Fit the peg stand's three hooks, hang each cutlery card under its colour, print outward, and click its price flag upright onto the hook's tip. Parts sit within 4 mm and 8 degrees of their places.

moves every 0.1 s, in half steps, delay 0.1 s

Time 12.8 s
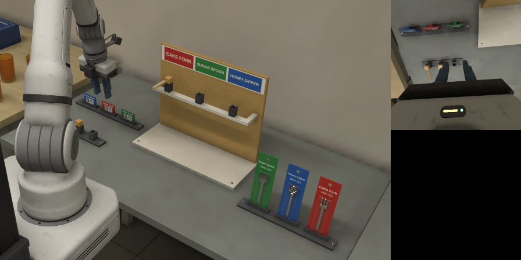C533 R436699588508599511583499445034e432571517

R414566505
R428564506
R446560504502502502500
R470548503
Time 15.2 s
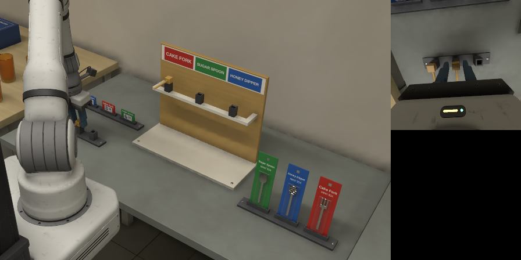C533 R417726589508599511583500445031e420586536

hold
hold
hold
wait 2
R500486500
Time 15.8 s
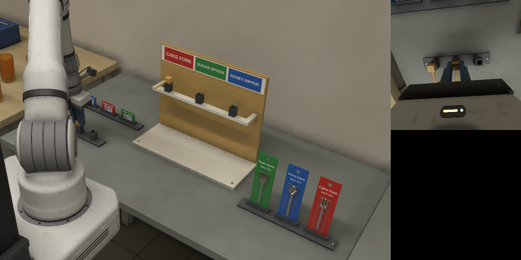C533 R417726589508599511583500445017e420586536

R500472500
R500452498
R500440498
R502430498
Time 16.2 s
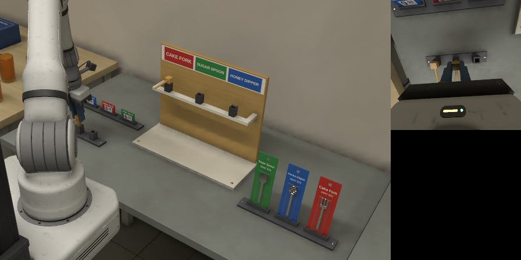C533 R417719589508599512583500445017e420583533

R508430497
R525434489
R546438481
R570440473
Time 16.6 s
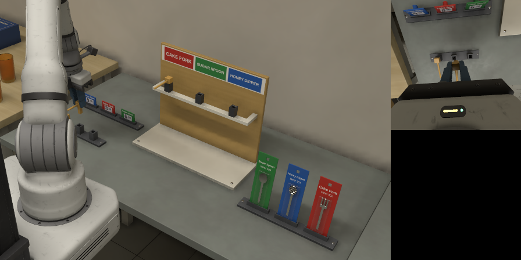C533 R420706588508599511583500445017e423575524

R585438467
R593438462
R595436462
R595436462
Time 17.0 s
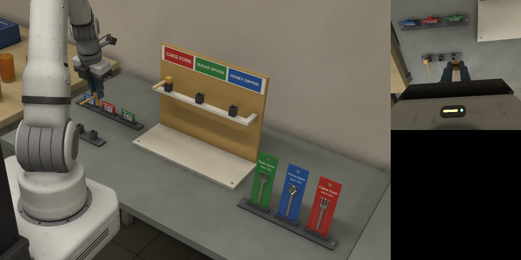C533 R437693581507599512583500445017e431568512

R595436462
R595436462
R595438464
R597440466
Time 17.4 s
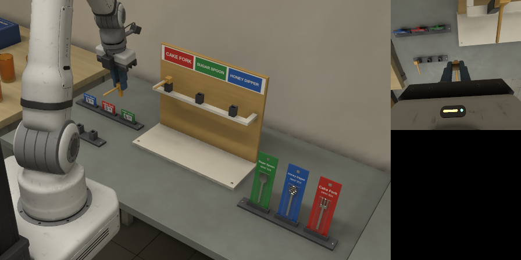C533 R456680574507599512583500445017e437562499

R599442467
R604450475
R611460482
R616474496
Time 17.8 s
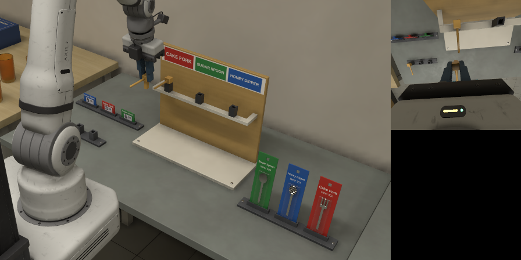C533 R476669568507599512583500445017e441559490

R617484504
R616494510
R610500513
R594508512
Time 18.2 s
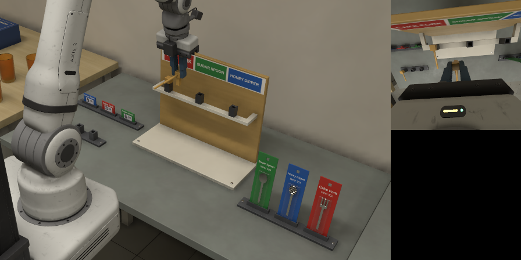C533 R500666569507599511583500445017e449562493

R572516511
R541524506
R518526502
R504516502
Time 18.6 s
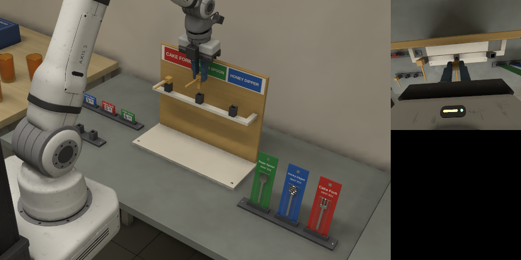C533 R512670571507599511583500445017e458566499

R500506500
hold
hold
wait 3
R502506500498498500500
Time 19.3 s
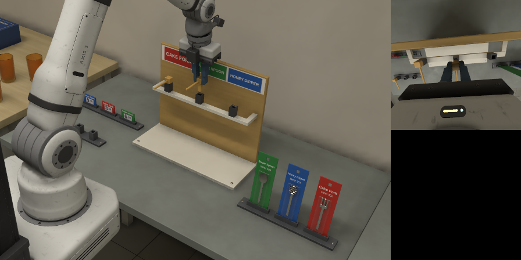C533 R513672571508599512583500445017e459566500

R502514500498498502500
R502520502
R500520500
R500526500
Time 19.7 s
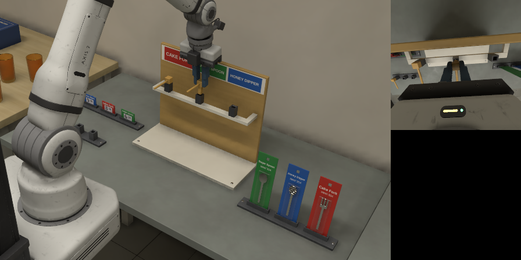C533 R513675571507599511584500445017e460567501

R500530500
R500530500
R500524500
R500514500
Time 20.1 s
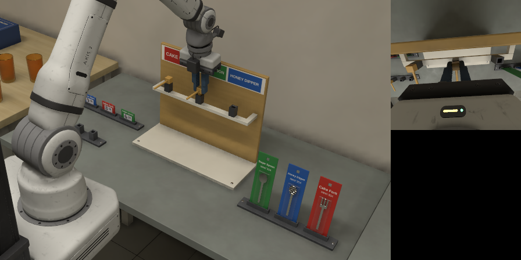C533 R513680571507599511584500445017e461569503

hold
hold
R500502500500500500517
hold
hold
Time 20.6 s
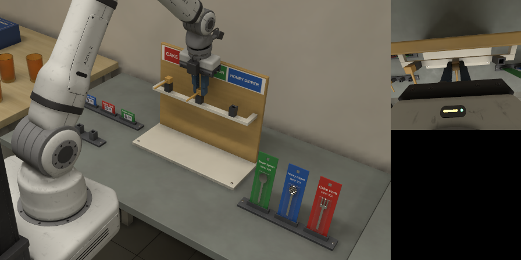C533 R513681571507599511584500445017e462569504

hold
hold
hold
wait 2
R498488498
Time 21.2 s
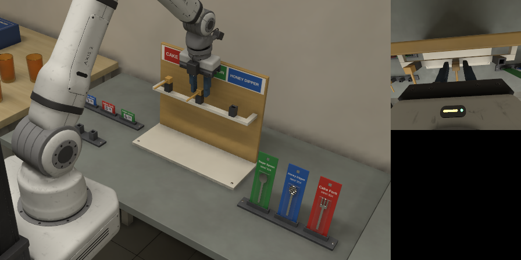C533 R513682571507599511584500445034e462569504

R496474496
R489454493
R477446494
R458456502
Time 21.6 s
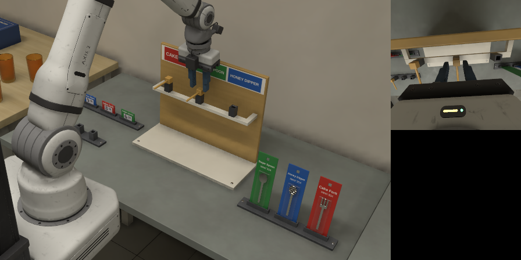C533 R512675570507599511584500445034e460568502

R435478513
R414494523
R398500527
R391506530
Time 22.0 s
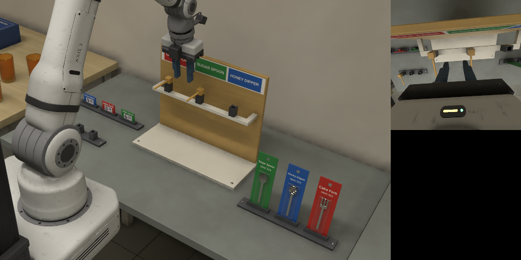C533 R498671573507599511584500445034e453564499

R389514530
R391526530
R392534529
R396544527
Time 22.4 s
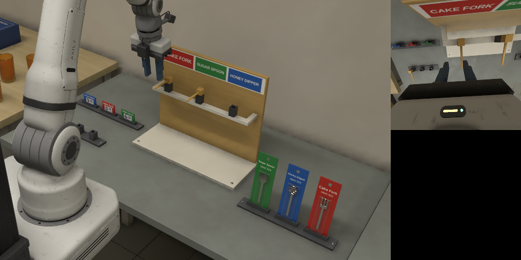C533 R475675579507599511584500445034e445563500

R398550527
R400554527
R400554527
R402554526
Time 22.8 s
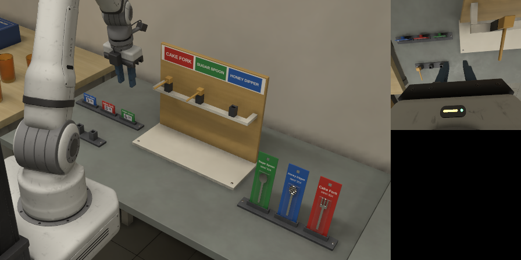C533 R455685584507599511584500445034e439565507

R402554526
R400554529
R400554529
R400554527
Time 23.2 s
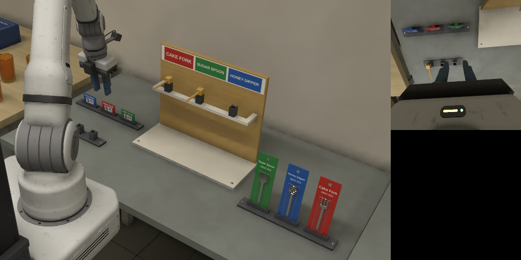C533 R435696589507599511584500445034e432570516

R402554526502502500500
R402554526
R406552526
R422552520
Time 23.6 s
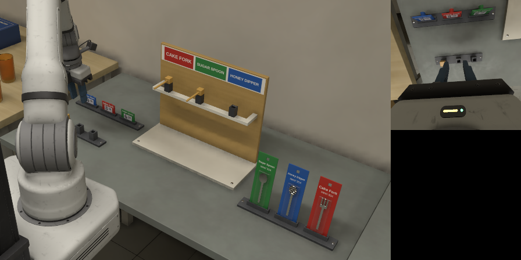C533 R415707595508599511583499445034e422577526

R443550514
R467544510
R485534506
R496518502
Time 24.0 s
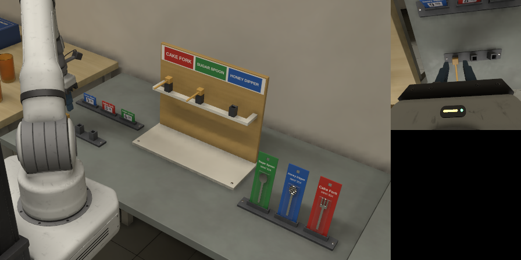C533 R405717597508599511583499445034e414585533

R502506500
hold
hold
hold
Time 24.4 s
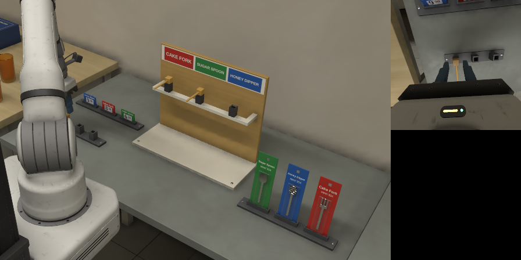C533 R405718597508599511583500445034e414586535

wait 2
R500506500
R500514500
R498528498
R498534500
R500530498
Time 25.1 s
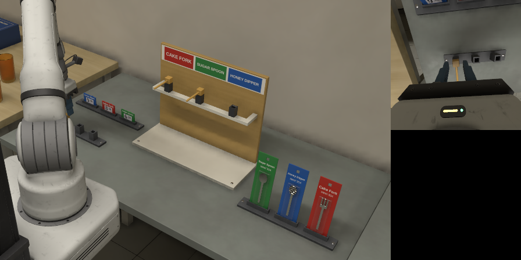C533 R405721597508599511583500445034e414588536

R500522500
hold
R500504500
hold
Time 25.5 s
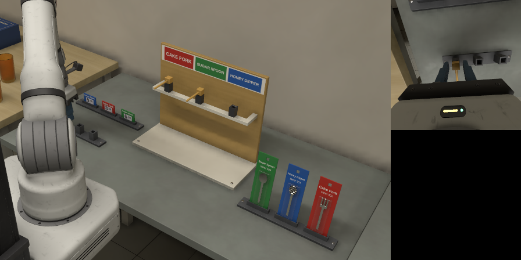C533 R405726597508599511583500445034e413591539

R500500500502500500466
hold
hold
hold
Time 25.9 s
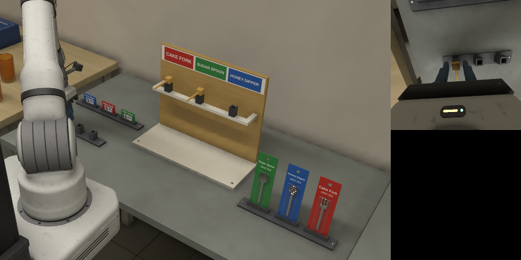C533 R405726597508599512583500445034e413591539

hold
hold
hold
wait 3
R500486500
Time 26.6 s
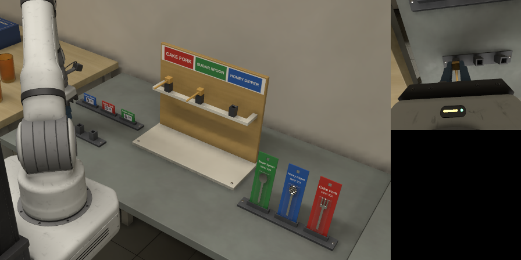C533 R405726597508599512583500445017e413591539

R500470498
R500450498
R502438498
R504430500
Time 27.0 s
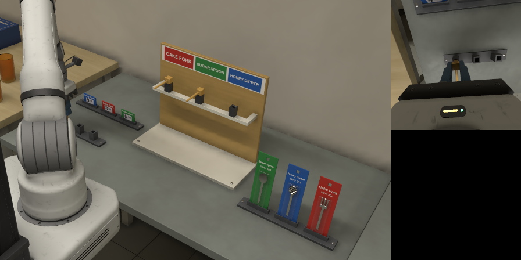C533 R405719597508599512583500445017e414587536

R508430495
R525438487
R548448477
R575454464
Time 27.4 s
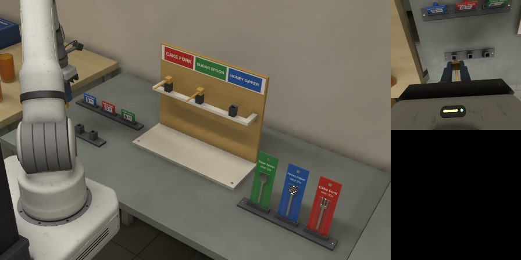C533 R408706596508599512583500445017e416579528

R590454456
R598454454
R599452451
R601452451
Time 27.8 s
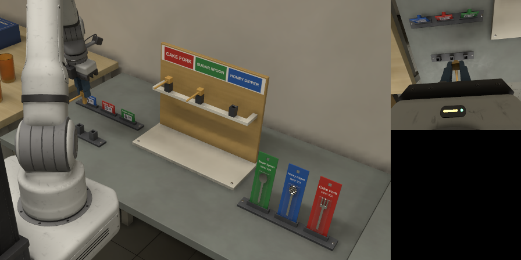C533 R426697587507599513583501445017e426571518

R599452451
R599452451
R600452453
R601452451
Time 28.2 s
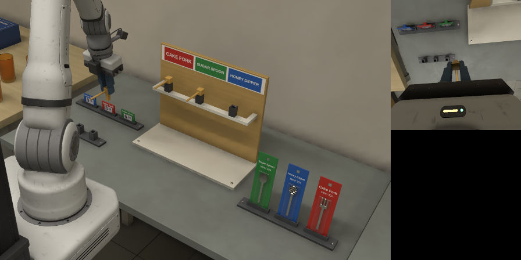C533 R446687578507599513583501445017e434564505

R601454451
R601454451
R602452453
R602454455
